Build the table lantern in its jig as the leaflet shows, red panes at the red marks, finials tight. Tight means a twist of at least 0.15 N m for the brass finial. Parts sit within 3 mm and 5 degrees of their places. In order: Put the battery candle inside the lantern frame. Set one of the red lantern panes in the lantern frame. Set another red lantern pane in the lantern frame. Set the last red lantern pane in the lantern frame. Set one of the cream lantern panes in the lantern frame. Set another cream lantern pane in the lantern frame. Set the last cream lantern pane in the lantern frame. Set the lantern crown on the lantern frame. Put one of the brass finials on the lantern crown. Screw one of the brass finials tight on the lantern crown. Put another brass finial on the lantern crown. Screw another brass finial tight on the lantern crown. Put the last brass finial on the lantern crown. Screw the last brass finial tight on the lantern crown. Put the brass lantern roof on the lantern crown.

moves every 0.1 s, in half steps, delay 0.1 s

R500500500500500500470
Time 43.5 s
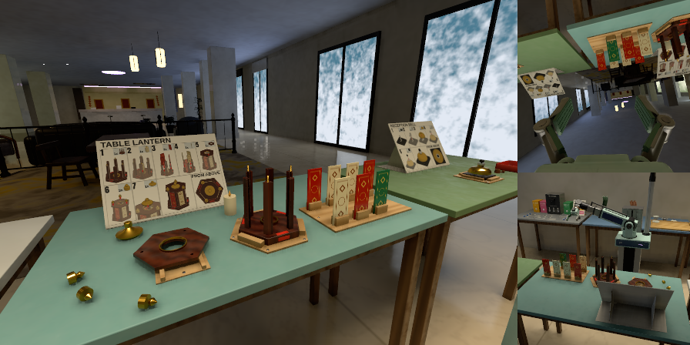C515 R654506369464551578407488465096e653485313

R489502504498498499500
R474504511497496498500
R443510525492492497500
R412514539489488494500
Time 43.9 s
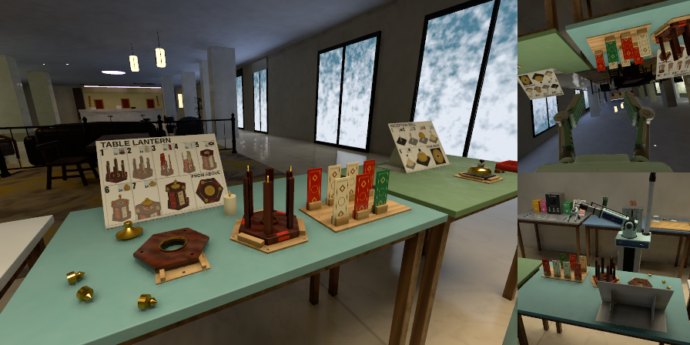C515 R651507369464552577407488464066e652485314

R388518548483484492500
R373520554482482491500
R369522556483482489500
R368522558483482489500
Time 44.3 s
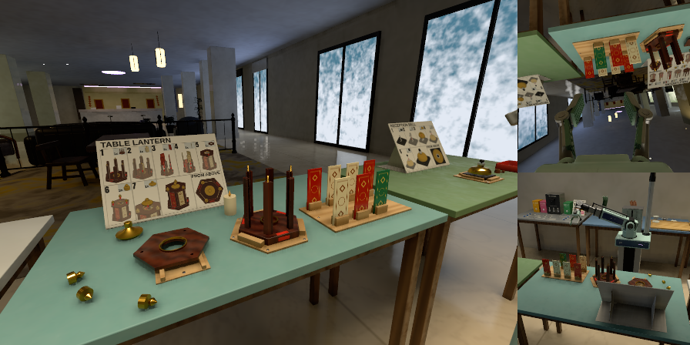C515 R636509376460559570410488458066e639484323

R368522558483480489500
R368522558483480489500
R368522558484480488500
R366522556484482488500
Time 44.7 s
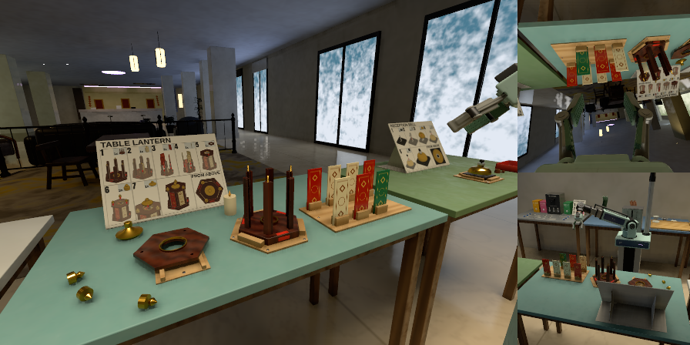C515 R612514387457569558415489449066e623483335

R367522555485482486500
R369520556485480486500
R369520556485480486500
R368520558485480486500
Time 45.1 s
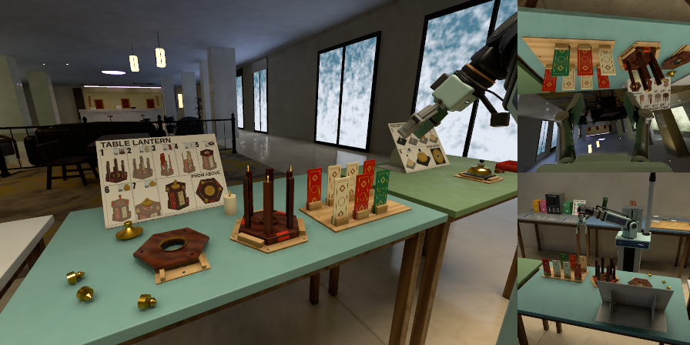C515 R590517396457577547420491441066e605482348

R368522558485482486500
R368522558487482485500
R368522558488480486500
R368520558488480486500
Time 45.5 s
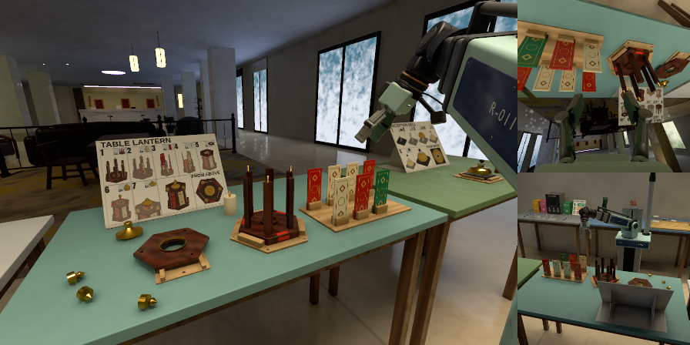C515 R568521406460584535426493433066e587482361

R368520558488480486500
R368520558488482483500
R368520558488482483500
R368522558489480484500
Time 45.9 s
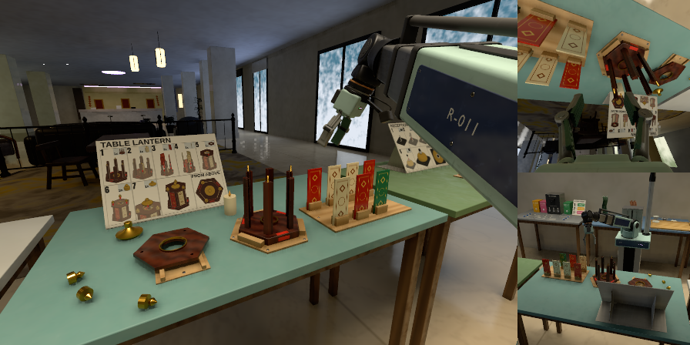C515 R546525416464590525433494426066e567481376

R369522559489480484500
R369522559491480483500
R368520558491482483500
R368522558491482483500
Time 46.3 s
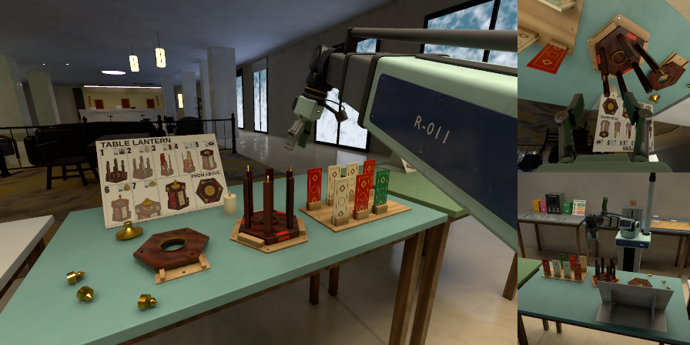C515 R525528425471595516441496419066e546481391

R371526557492482481500
R371530557492480481500
R372538556492480481500
R375546555492480481500
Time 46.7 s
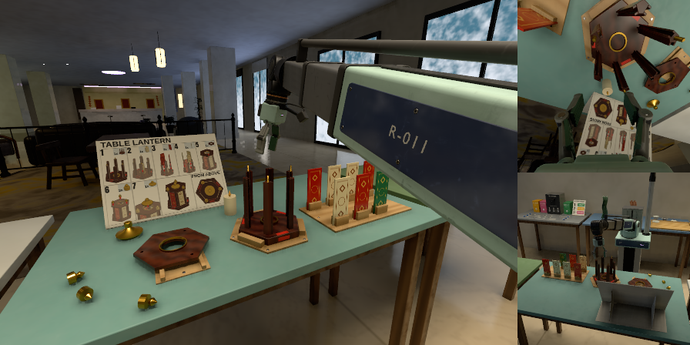C515 R503533435480598508450497414066e523482405

R381560553495480481500
R390576549495480481500
R402588543495480481500
R414596537496482482500
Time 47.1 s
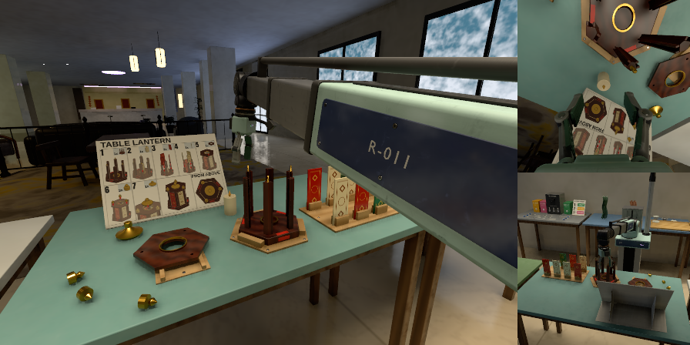C515 R484543443491600502460499408066e500489418

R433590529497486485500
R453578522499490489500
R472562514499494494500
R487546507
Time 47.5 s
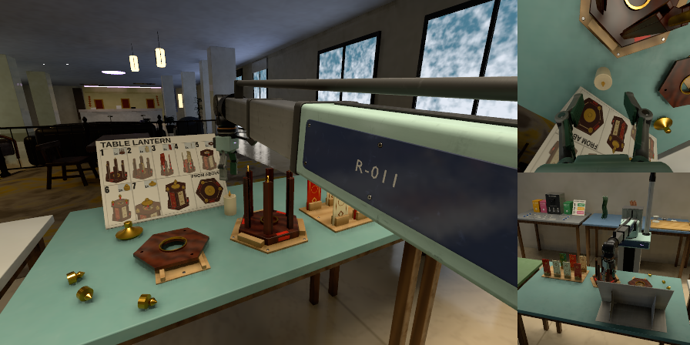C515 R473557448500600500467500406066e484502425

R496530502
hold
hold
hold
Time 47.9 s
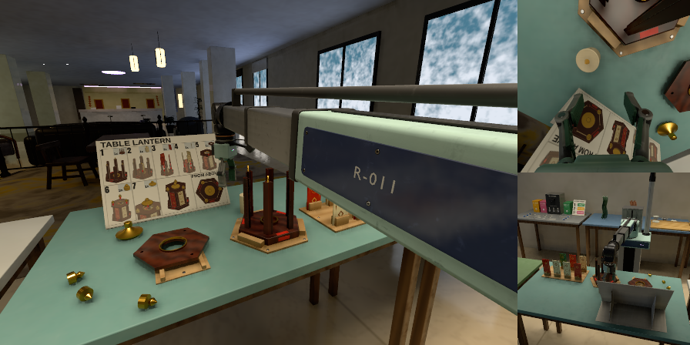C515 R472562449500600500468500405066e482507426

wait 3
R512500501500492500500
R526500502500484500500
R546500505500472500500
R561498509500464500500
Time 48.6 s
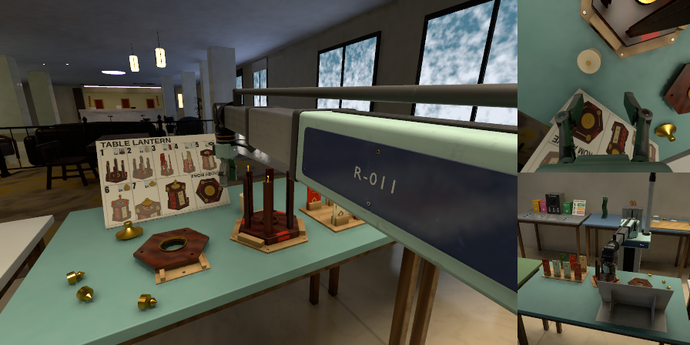C515 R473562449500600500471500404066e483507426

R563498510500466500500
R557498508500472500500
R545500507500482500500
R534500506
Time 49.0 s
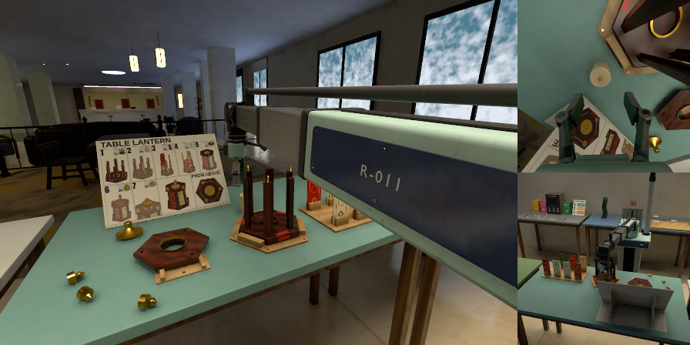C515 R483562450500600500489500401066e492507427

R520500503
hold
hold
hold
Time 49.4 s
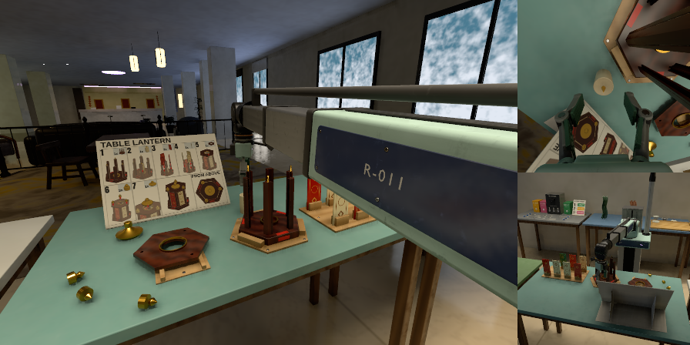C515 R487562451500600500493500400066e496507427

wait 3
R500512500
R499524502
R499542502
R498552503
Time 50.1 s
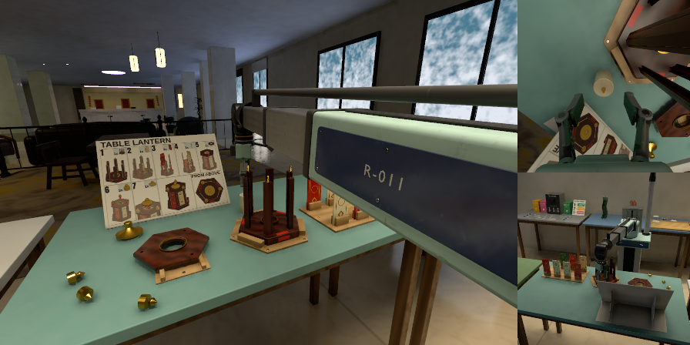C515 R488563451500600500493500400066e496508427

R497554500
R497548500
R500540500
R500534500
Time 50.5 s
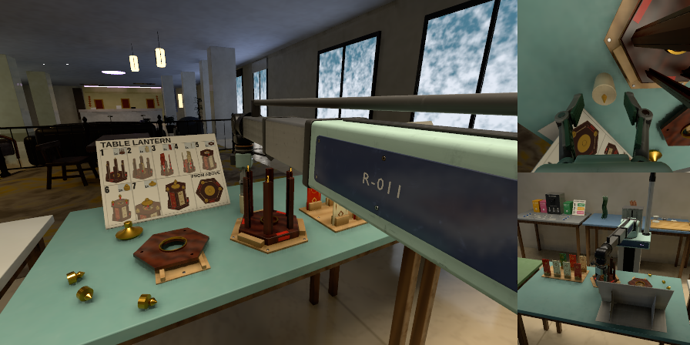C515 R487572451500600500493500400066e496515428

R500524500
R500516500500500500468
R500510500
R500506500
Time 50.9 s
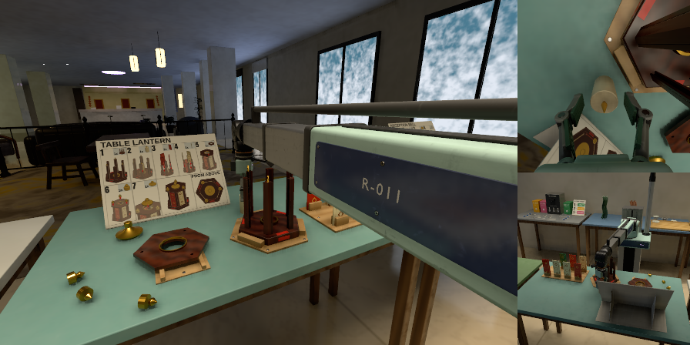C515 R487576451500600500493500400066e496519428

hold
hold
hold
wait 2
R500484500
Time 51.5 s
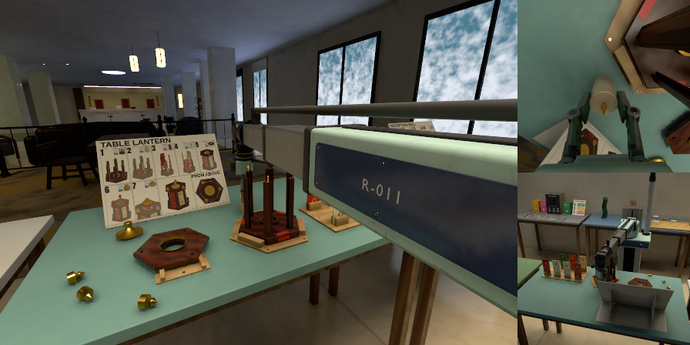C515 R487577451500600500493500400043e496520428

R501460498500498500500
R510424490500494500500
R517392481500488500500
R525372471500484500500
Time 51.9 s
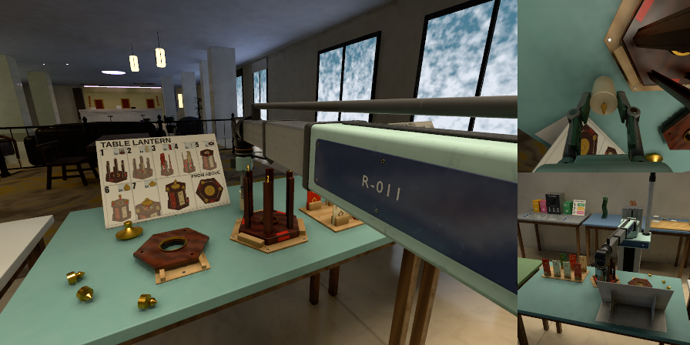C515 R487572451500600500494500400043e496515427

R530364465500480500500
R531362463500478500500
R532362462500478500500
R533364457500478500500
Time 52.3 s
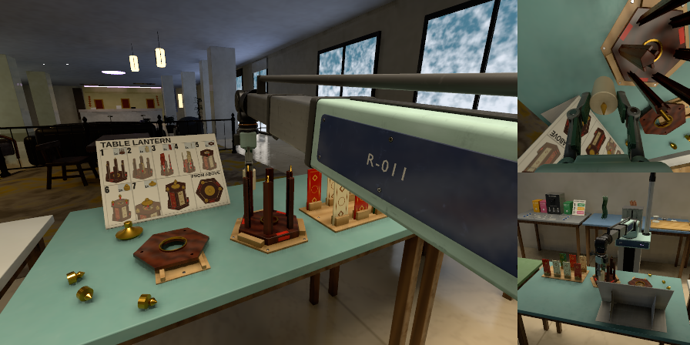C515 R492550446500600500505500400043e500497422

R536368450498478499500
R540378435498476499500
R545394421498476499500
R546426404500476500500
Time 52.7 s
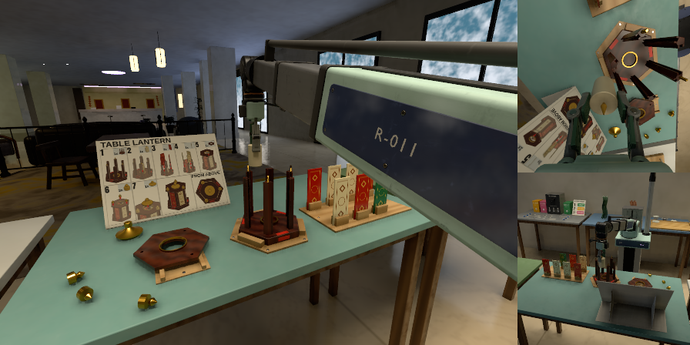C515 R498528438500600500518500402043e505477415

R543462397500478500500
R536496410500484500500
R525518434498488499500
R515528461
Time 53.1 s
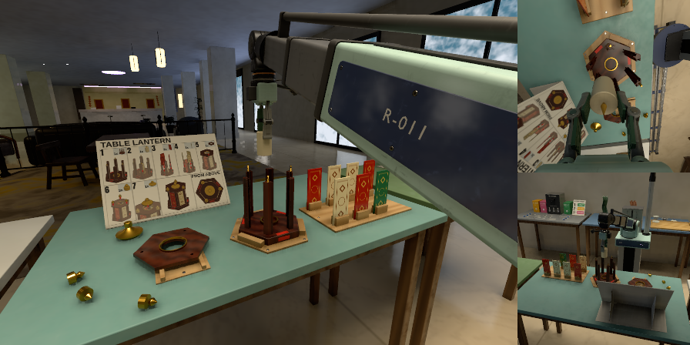C515 R504519424500600500529501404043e512470399

R506528482
R502520494
hold
hold
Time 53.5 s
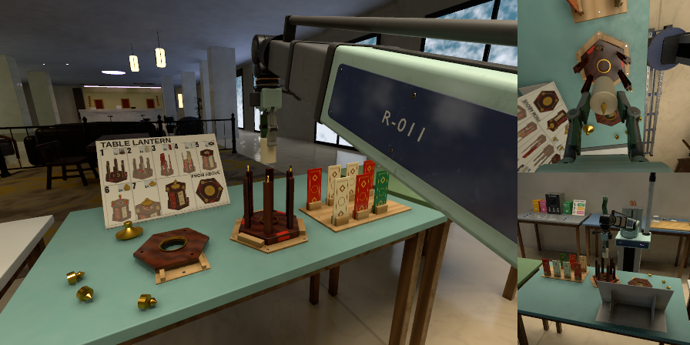C515 R507523417500600500532500405043e514474395

hold
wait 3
R500516500
R500536500
R501570498
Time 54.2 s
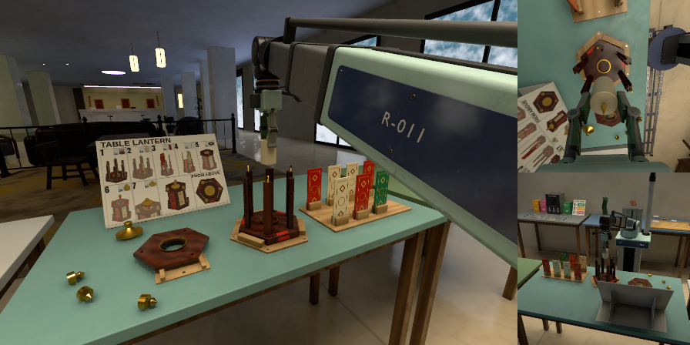C515 R507524417500600500532500405043e514475395

R501598498
R501620498
R500630500
R498630499
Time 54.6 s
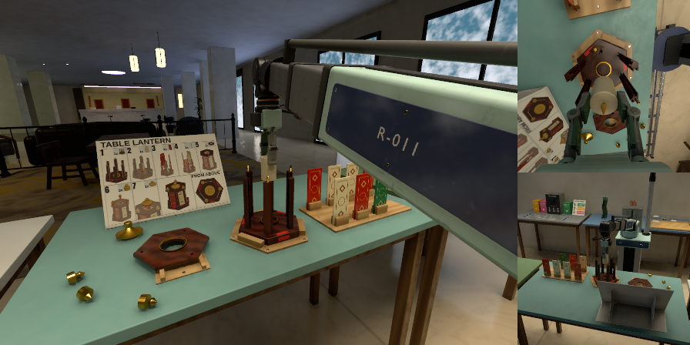C515 R507536417500600500532499405043e514487394

R498624499
R498606499
R500586500
R501562498
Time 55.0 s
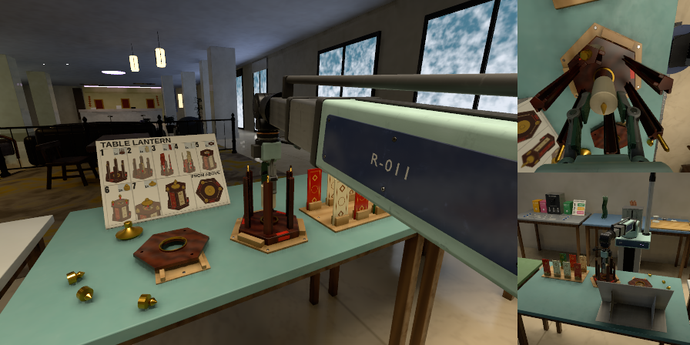C515 R507559417500600500532499405043e514505394

R501544498
R500532500
R500526500
hold
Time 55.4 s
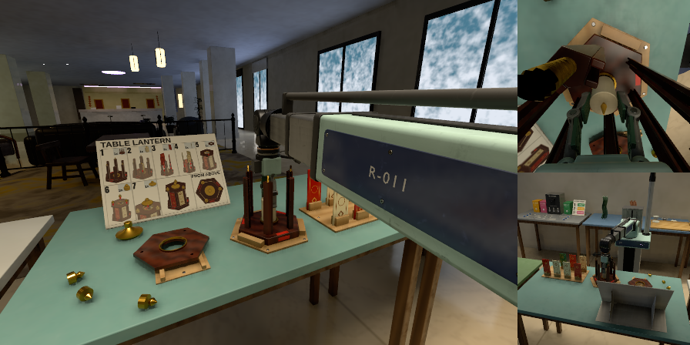C515 R507568417500600500532500405043e514513393

hold
R500504500
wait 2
R500502500500500500515
R500498500
R500484500
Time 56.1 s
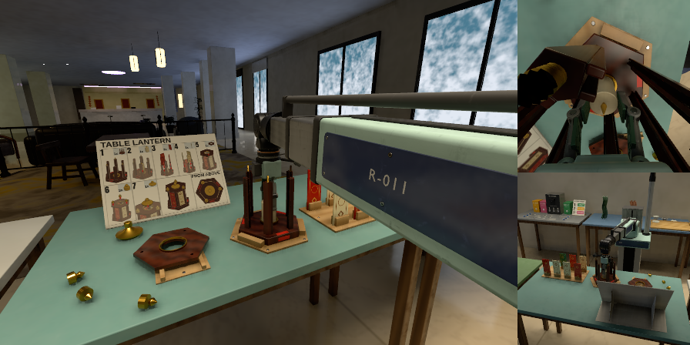C515 R507570417500600500532500405043e514514393

R500462500
R500428500
R500398500
R503378502
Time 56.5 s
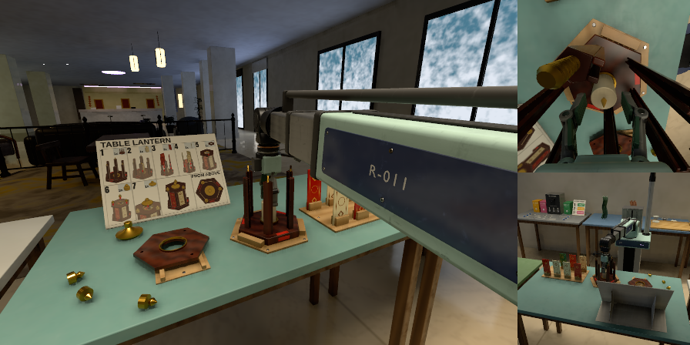C515 R507565417500600500532500405058e514510393

R512372507501500498478
R539386525502498494500
R569410545503498490500
R597438561503496487500
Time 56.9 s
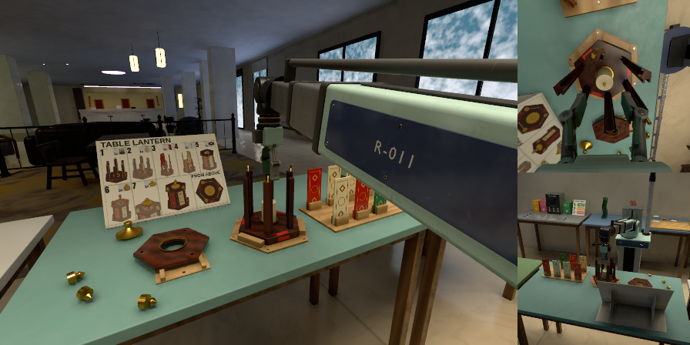C515 R508547418500600501533500405058e515493394

R611458572504496485500
R617474574505496484500
R618484576507496485500
R620490577507496485500
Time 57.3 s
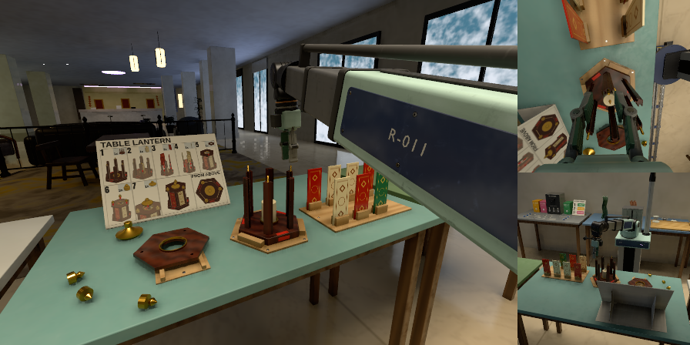C515 R525536429508600503535500406036e525485404

R620494577507496485500
R620498577505496484500
R618500576506496482500
R618504576508494483500
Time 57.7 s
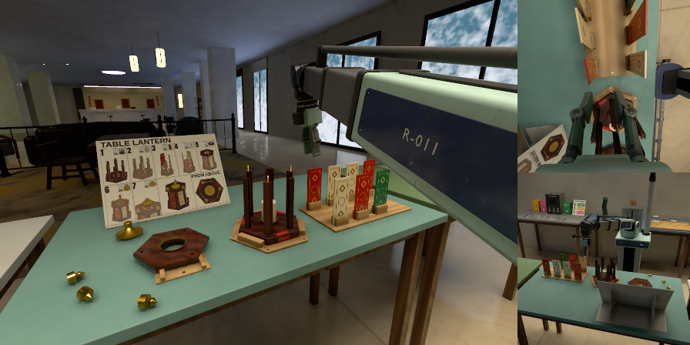C515 R545535442516598506537500407036e538484414

R617504577508494483500
R618506576507496485500
R619506578507496485500
R620508577507496485500
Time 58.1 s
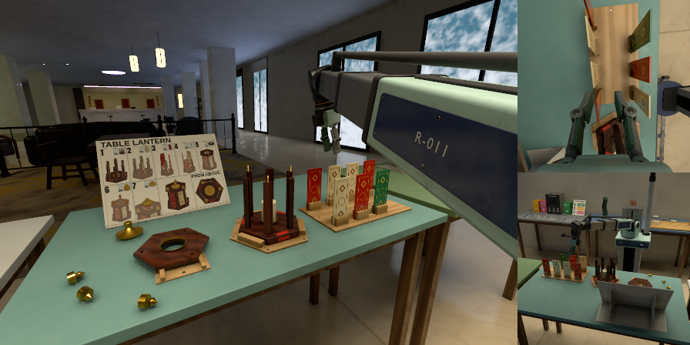C515 R562535453524597510539500408036e551486424

R618510576508496483500
R618512576508496483500
R617516574508496483500
R611518572508496486500
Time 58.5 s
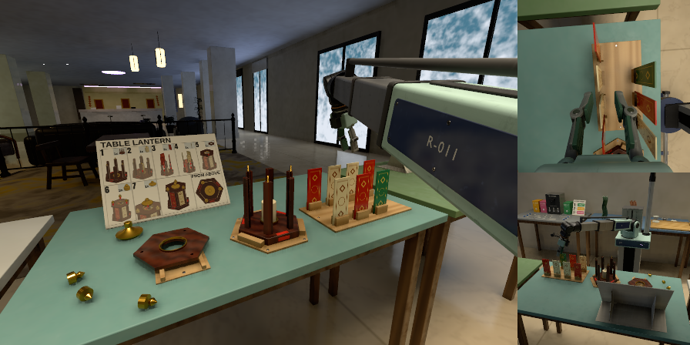C515 R584537467533593515542500409036e564488434

R603522566507496488500
R583526553506496489500
R562530540
R537528524
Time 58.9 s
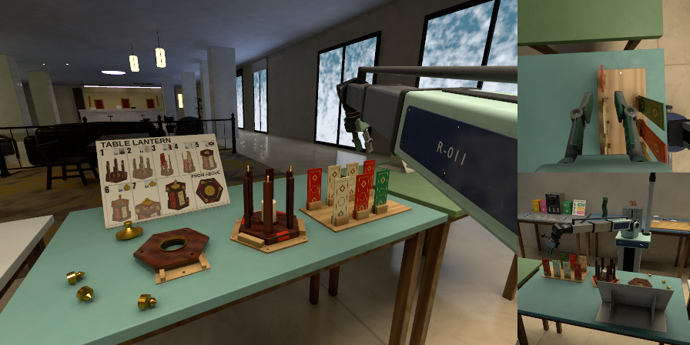C515 R601541478539590519544500410036e576493443

R520526513
R509518504
hold
hold
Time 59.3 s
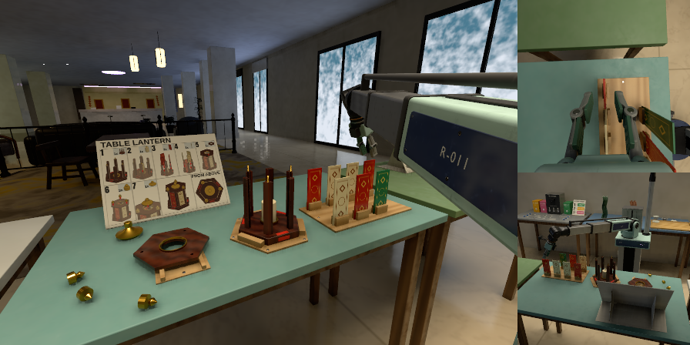C515 R606545481540589520544500410036e580497445

hold
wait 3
R503514500
R507526500
R512542501
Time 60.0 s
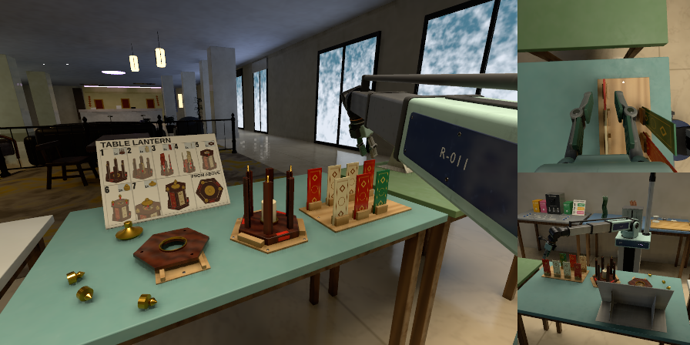C515 R606546481540589520544500410036e580498445

R513546503
R512546501
R509540502
R506530502
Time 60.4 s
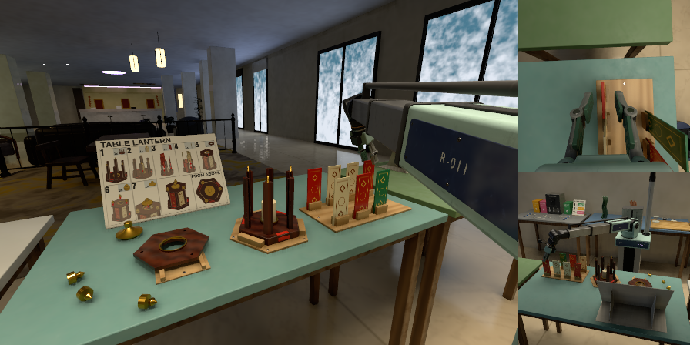C515 R608553481540589520544500410036e582504446

R505518504
hold
R502504501
R501502498500500500464
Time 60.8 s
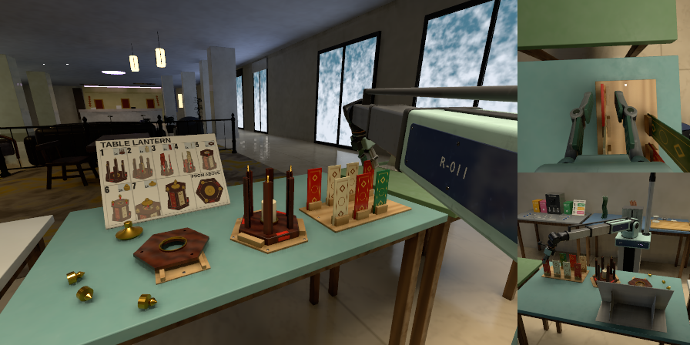C515 R609557482540589520544500410036e582507446

hold
R500502500
R500502500
hold
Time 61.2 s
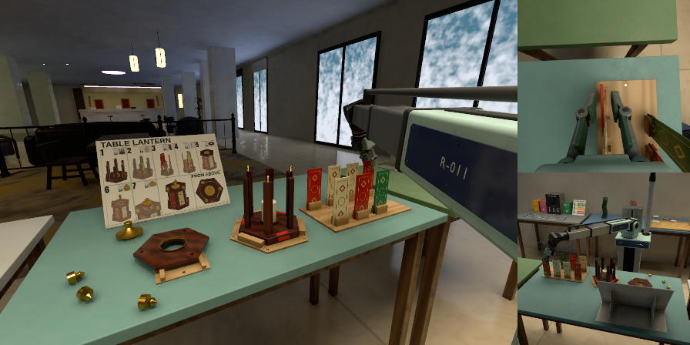C515 R609557482540589520544500410013e583508446

hold
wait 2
R500484500
R500460500500498500500
R500420500500492500500
